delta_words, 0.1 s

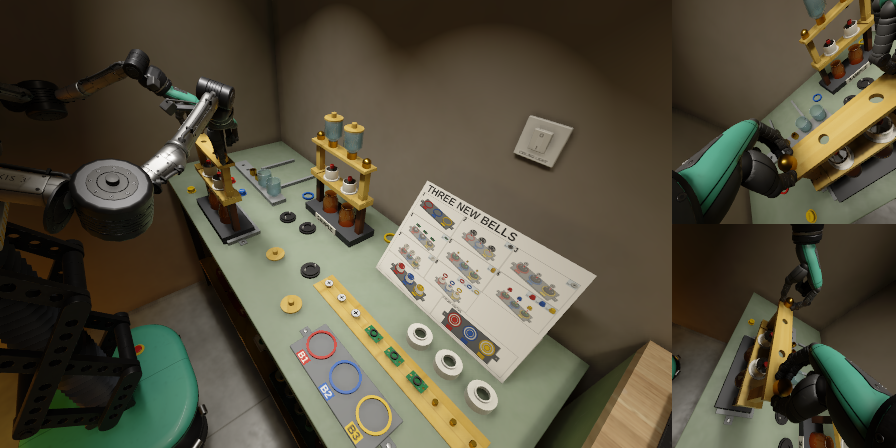R -301 394 774, 1 100 -1, -36 1 93, 23, tips 15 26 124, 24 62 125, 7 66 125, -10 41 66, -21 39 59. L -440 392 958, -1 100 1, -84 0 -55, 20, tips 16 -28 125, 24 -62 126, 6 -63 125, -9 -40 65, -21 -39 59. Base. Camera 1443, 3 62 78, 100 -4 0

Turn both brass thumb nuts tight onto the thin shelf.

R left 1 tipaway 1 cw 28 close 16t500507499i500499500m500495499r500500499l500500499 L up 1 cw 28 close 16t501486497i499507498m500504499r500500497l501500497 B500500500
